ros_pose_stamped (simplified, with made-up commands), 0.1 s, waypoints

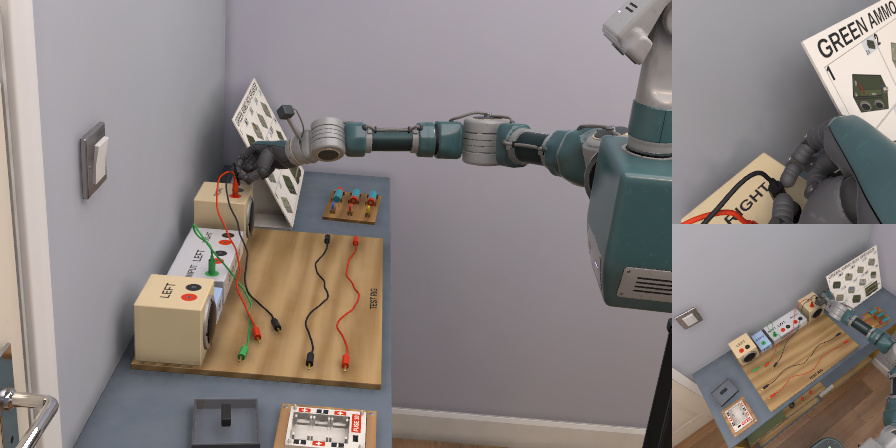R 772 -413 140, 66 32 -68, 50 -86 8, 0, tips 17 36 106, 19 57 108, 7 45 63, -10 43 56, -22 41 50. Base. Camera 378 1306 776, 10 -92 -38, -99 -13 6
pose: {position: {x: 0.7723, y: -0.4125, z: 0.1395}, orientation: {x: -0.879, y: -0.256, z: -0.396, w: 0.068}}
gripper: {position: 0.0001}
thumb: {thumb_x: 0.0172, thumb_y: 0.0360, thumb_z: 0.1056}
index: {index_x: 0.0189, index_y: 0.0573, index_z: 0.1077}
middle: {middle_x: 0.0066, middle_y: 0.0449, middle_z: 0.0626}
ring: {ring_x: -0.0097, ring_y: 0.0433, ring_z: 0.0557}
little: {little_x: -0.0224, little_y: 0.0415, little_z: 0.0503}
base: {forward: 0.0000, left: 0.0000, turn_left: 0.000}

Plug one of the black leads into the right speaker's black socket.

pose: {position: {x: 0.7706, y: -0.4137, z: 0.1365}, orientation: {x: -0.880, y: -0.256, z: -0.395, w: 0.067}}
gripper: {position: 0.0000}
thumb: {thumb_x: 0.0173, thumb_y: 0.0407, thumb_z: 0.1049}
index: {index_x: 0.0190, index_y: 0.0520, index_z: 0.1068}
middle: {middle_x: 0.0066, middle_y: 0.0444, middle_z: 0.0686}
ring: {ring_x: -0.0098, ring_y: 0.0419, ring_z: 0.0607}
little: {little_x: -0.0218, little_y: 0.0405, little_z: 0.0548}
base: {forward: 0.0001, left: -0.0007, turn_left: 0.000}
